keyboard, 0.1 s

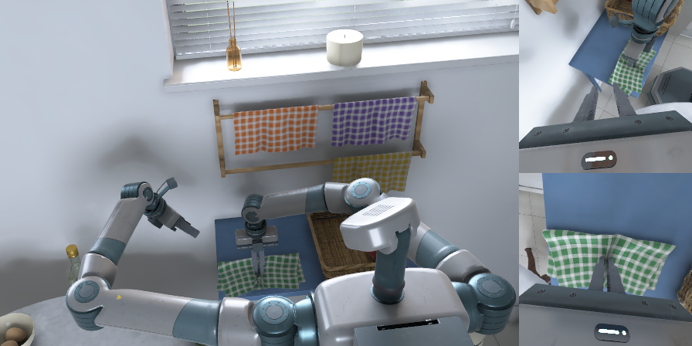R -67 1351 1338, 0 100 0, 100 0 10, 7. L -268 1156 1329, 43 82 38, 65 1 -76, 37. Base. Camera 1364, -3 58 81, 100 5 0

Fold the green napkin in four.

R> z5
